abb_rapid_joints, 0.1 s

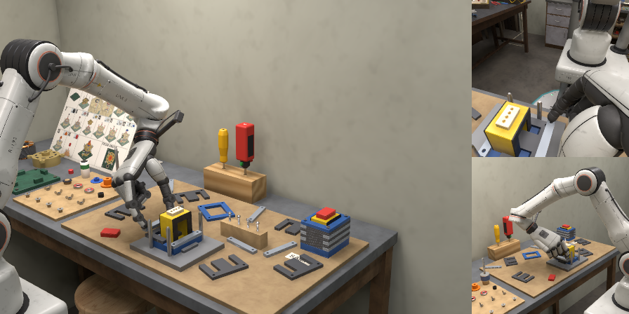R joints -8 28 94 -61 125 160, 489 -61 885, -1 -50 -87, -100 4 -1, 46, tips 22 20 177, 22 110 178, 9 64 89, -15 61 79, -31 59 72. Torso joints 407. Base. Camera -415 -1049 1496, 73 59 -33, 62 -78 -2
MoveAbsJ [-7.9,28.3,94.0,-60.5,124.9,160.3], vmax, fine, tool0;
g_MoveTo 45.8;
Set_thumb [21.5,19.5,176.8];
Set_index [22.1,109.5,178.3];
Set_middle [9.2,63.8,88.8];
Set_ring [-14.6,61.0,79.1];
Set_little [-31.2,59.4,71.9];
Set_torso [407.0];
Set_base [0.0,0.0,0.0];

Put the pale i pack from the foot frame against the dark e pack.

MoveAbsJ [-8.0,28.8,93.8,-61.3,125.3,160.4], vmax, fine, tool0;
g_MoveTo 30.8;
Set_thumb [23.0,38.9,174.8];
Set_index [23.5,90.2,175.3];
Set_middle [9.2,63.9,88.7];
Set_ring [-14.5,60.8,79.0];
Set_little [-30.3,59.0,72.3];
Set_base [0.1,0.0,0.0];
